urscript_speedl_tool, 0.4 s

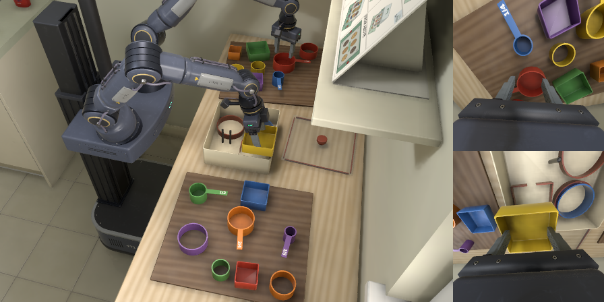R 112 1004 924, 24 97 -6, 21 0 98, 78. L 240 1021 1415, 2 100 3, -82 0 57, 56. Base. Camera 1143, 0 76 65, 100 0 0

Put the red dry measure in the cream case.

speedl(in_tool([0.032, 0.037, 0.006, 0.00, 0.00, 0.00]), a=5) # right
rq_move(65) # right
speedl(in_tool([-0.111, 0.036, 0.069, 0.00, 0.07, -0.34]), a=5) # left
rq_move(125) # left
set_base([0.000, 0.000, 0.000])
